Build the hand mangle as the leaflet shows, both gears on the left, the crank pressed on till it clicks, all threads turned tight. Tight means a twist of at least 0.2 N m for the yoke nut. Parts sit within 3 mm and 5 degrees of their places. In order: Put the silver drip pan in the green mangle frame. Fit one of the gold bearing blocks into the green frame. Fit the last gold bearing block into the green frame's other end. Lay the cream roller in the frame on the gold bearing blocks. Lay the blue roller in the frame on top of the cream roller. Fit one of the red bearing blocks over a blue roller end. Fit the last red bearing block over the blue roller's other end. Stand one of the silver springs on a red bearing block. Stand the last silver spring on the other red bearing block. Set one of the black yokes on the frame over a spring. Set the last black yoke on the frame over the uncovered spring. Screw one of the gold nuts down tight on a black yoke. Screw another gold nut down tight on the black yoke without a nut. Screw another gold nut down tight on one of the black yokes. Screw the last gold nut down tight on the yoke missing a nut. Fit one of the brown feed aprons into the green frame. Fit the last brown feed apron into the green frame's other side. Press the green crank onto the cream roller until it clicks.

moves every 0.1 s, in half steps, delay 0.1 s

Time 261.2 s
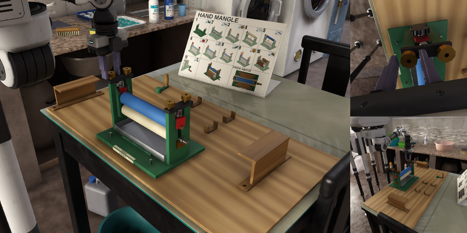C530 R454600491500600500558500581035e364532486

R500500500500452500500e502484494
R500500500500482500465
hold
hold
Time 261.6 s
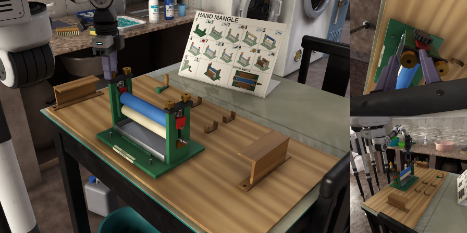C530 R454600491500600500521500598035e364527484

hold
hold
hold
R500500500500506500500
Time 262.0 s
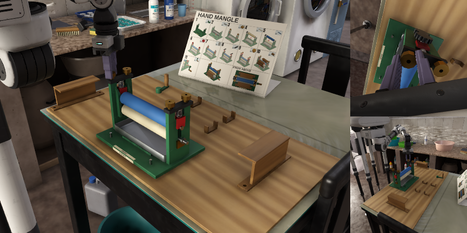C530 R454600491500600500521500598024e364527484

R500500500500532500500
R500500500500566500500
R500500500500594500500
R501500498500612500500e496550519
